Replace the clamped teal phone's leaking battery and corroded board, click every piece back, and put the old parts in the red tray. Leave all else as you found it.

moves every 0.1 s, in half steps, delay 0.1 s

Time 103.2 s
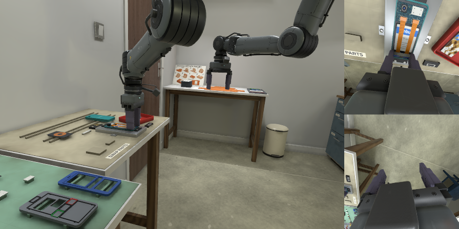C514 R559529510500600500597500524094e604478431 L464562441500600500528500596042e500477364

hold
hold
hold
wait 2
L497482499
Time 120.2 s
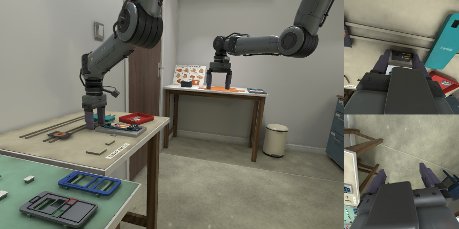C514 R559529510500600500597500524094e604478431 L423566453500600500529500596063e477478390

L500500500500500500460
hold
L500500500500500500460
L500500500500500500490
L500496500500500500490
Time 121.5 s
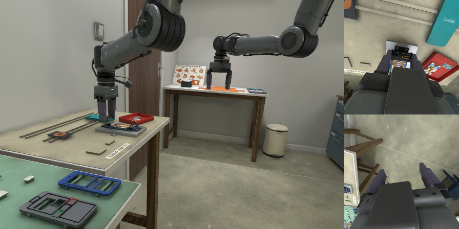C514 R559529509500600500597500524094e604478431 L439557448499600500528500596052e492480379

L517508494
L506504498
hold
hold
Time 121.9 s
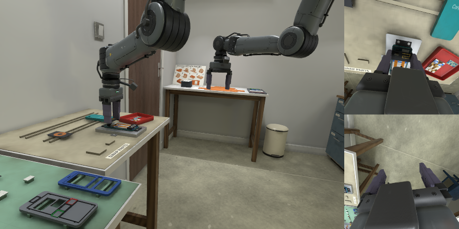C514 R559529510500600500597500524094e604478431 L441558447500600500528500596052e493480378

L500506500
L500512500
L500512500
L500510500
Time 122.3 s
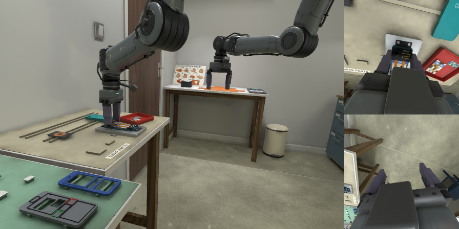C514 R559529510500600500597500524094e604478431 L442560447500600500528500596052e492480378

L500512500
L500514500
L502512499
L502516499
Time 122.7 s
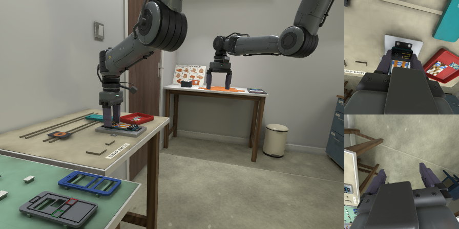C514 R559529510500600500597500524094e604478431 L441561447500600500528500596052e491479378

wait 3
L502506499
L500500500
hold
L500502500500500500510
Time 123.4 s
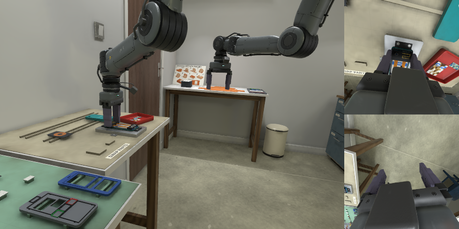C514 R559529510500600500597500524094e604478431 L442561447500600500528500596052e491480378

hold
hold
hold
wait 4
L500500500
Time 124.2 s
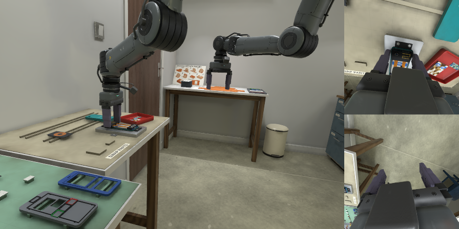C514 R559529510500600500597500524094e604478431 L441561447499600500528500596062e491480378

hold
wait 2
L497484497500500500491
L489468493
L465472478
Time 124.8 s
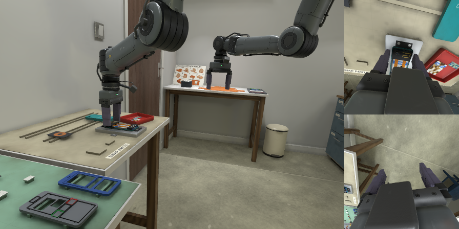C514 R559529510500600500597500524094e604478431 L441558447499600500528500596057e493480378

L439486461
L421494452
L415498448
L414500444e459498509
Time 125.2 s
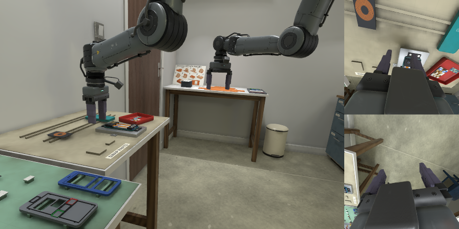C514 R559529510500600500597500524094e604478431 L425556437500600501528500596053e490480380

L414500444
L415500446
L423504452
L444512464
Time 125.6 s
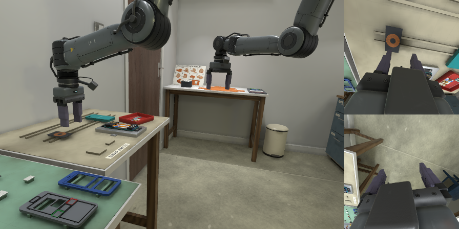C514 R559529510500600500597500524094e604478431 L407557425500600501528500596053e479478381

L467518477
L486514490
hold
hold
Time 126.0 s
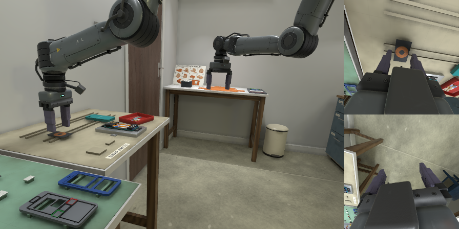C514 R559529510500600500597500524094e604478431 L402559422500600500528500596053e475477380

hold
L503510501
L503518501
L502522499
L500522500
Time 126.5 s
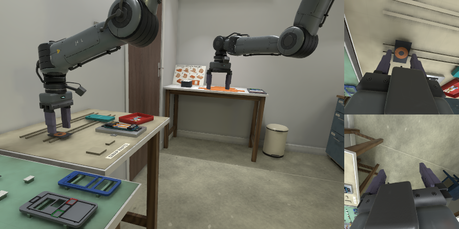C514 R559529510500600500597500524094e604478431 L402562422500600500528500596053e474477380

L500516500
L500510500
hold
hold
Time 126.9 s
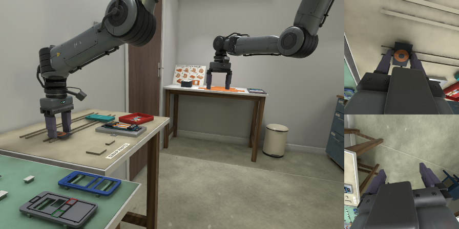C514 R559529510500600500597500524094e604478431 L403565422500600500528500596053e473477380

L500500500500500500460
L500500500500500500460
L501500502500500500460
L501500502500500500460
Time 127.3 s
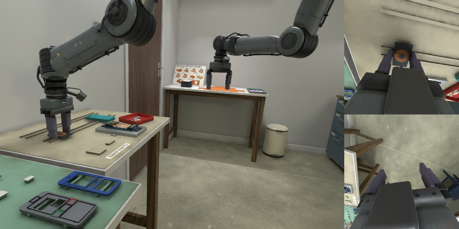C514 R559529510500600500597500524094e604478431 L403565422500600500528500596043e473477380

L500500500500500500490
L500500500500500500490
L500496500500500500490
L500480500
L503462501
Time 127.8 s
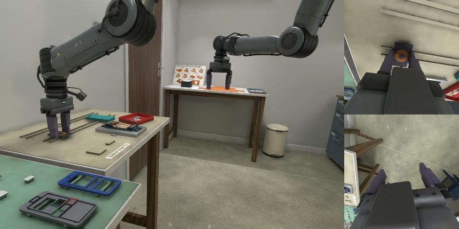C514 R559529510500600500597500524094e604478431 L403563422499600500528500596043e474477380

L517460507
L537468517
L566482527
L586494537
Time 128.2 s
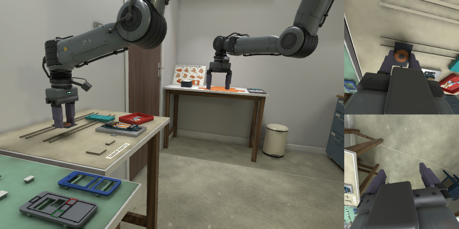C514 R559529510500600500597500524094e604478431 L411556425499600500528500596043e483479380

L595502540
L596502542
L595500540
L596500542
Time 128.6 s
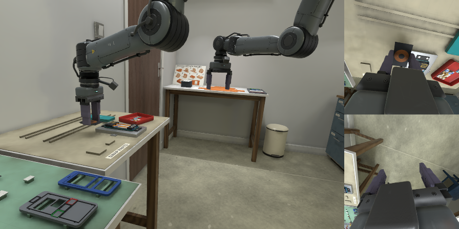C514 R559529510500600500597500524094e604478431 L432556435499600500528500596043e495480376

L593502541
L586502537
L566504529
L542508520
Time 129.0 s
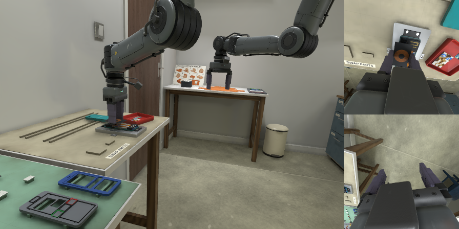C514 R559529510500600500597500524094e604478431 L450556443499600500528500596043e499479371

L520506508
hold
L501500502
L501500502
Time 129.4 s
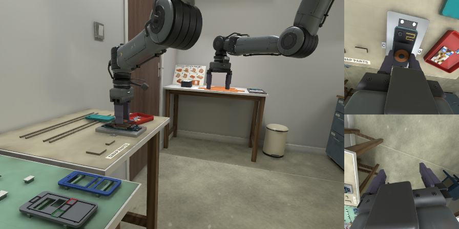C514 R559529510500600500597500524094e604478431 L453557444500600500528500596043e499479371

Le491500497
L498504501502500506500
L497510499503500510500
L501512497
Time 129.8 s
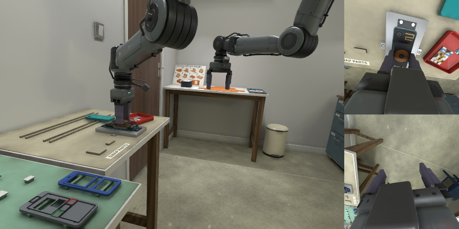C514 R559529510500600500597500524094e604478431 L452558444496600501528500596043e495478367

L502512499501500502500
L503506501
hold
L502502499498500494500
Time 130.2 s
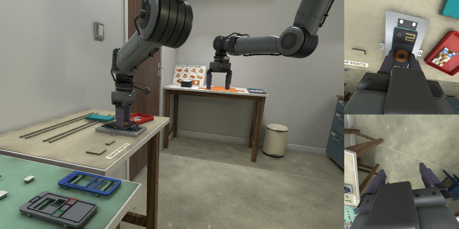C514 R559529510500600500597500524094e604478431 L453560444495600502528500596043e493478366

L502504499497500490500
L503506501498500492500
L500508500
L499508498
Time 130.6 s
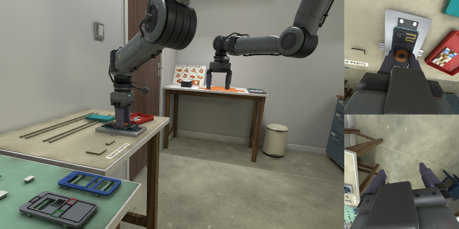C514 R559529510500600500597500524094e604478431 L453561444500600500528500596043e496479370

hold
L502504499
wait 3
L500502500500500500511
hold
hold
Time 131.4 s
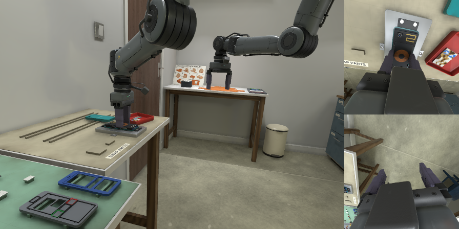C514 R559529510500600500597500524094e604478431 L453561444500600500528500596043e496479370

hold
hold
hold
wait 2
L497482503500500500516
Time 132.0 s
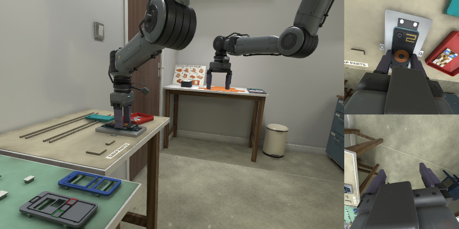C514 R559529510500600500597500524094e604478431 L453561444500600500528500596054e496479370

L489468512
L471476533
L450488552
L434494568
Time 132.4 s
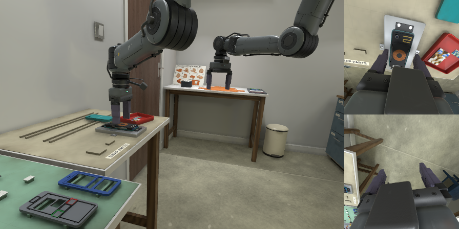C514 R559529509500600500597500524094e604478431 L448557449500600500528500596070e493480378

L429498574
L428498576
L430498576
L431498573
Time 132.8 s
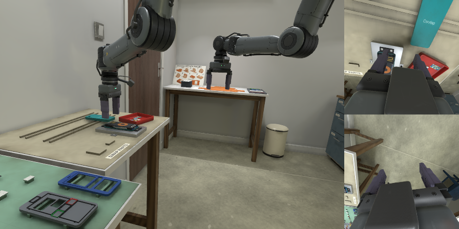C514 R559529510500600500597500524094e604478431 L433556465500600500528500596070e479478396

L436500567
L451508550
L470516531
L489512512
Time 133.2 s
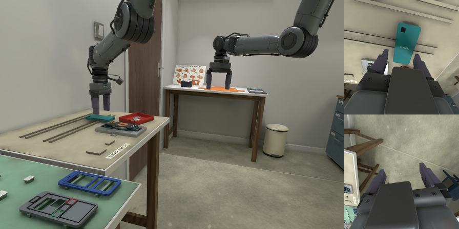C514 R559529510500600500597500524094e604478431 L420557478500600500528500596070e468472409

L499504503
hold
hold
L498508501
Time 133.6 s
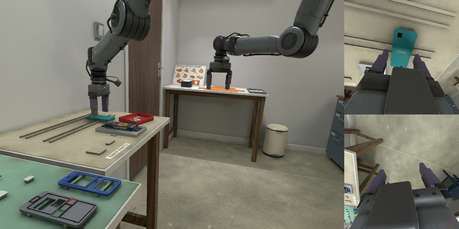C514 R559529510500600500597500524094e604478431 L419558479500600500528500596070e467471410

L498518501
L498522501
L500520500
L500516500
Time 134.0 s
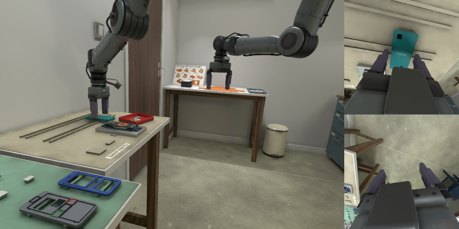C514 R559529510500600500597500524094e604478431 L419562479500600500528500596070e466470412

L500512500
hold
hold
L500500500500500500460
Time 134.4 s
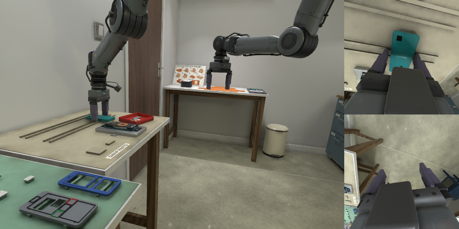C514 R559529510500600500597500524094e604478431 L419564479500600500528500596070e465470412

L500500500500500500460
L500500500500500500460
hold
hold
L500500500500500500460
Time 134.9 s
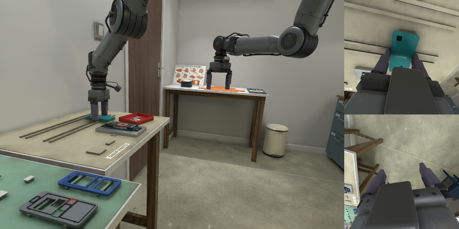C514 R559529510500600500597500524094e604478431 L419564479500600500528500596058e465470412

L500498500500500500490
L500482500500500500490
L502466499500500500490
L510464491
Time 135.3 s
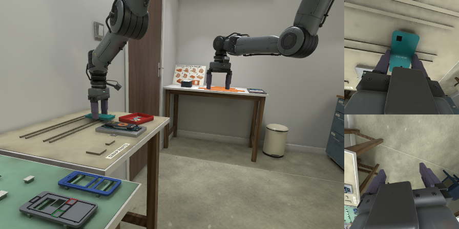C514 R559529510500600500597500524094e604478431 L419560479500600500528500596058e467471411

L520470477
L539482458
L555494442
L562502433
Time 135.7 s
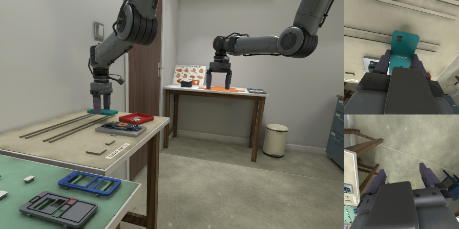C514 R559529510500600500597500524094e604478431 L427556471499600500528500596058e476477399

L565502430
L565502430
L565502428e552506426
L562502431
